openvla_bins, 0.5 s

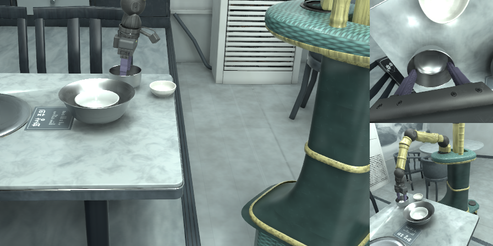R -194 -169 1639, -16 88 45, -6 45 -89, 76. Camera 649, 3 -89 -45

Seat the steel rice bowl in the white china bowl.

125 89 77 129 116 121 186
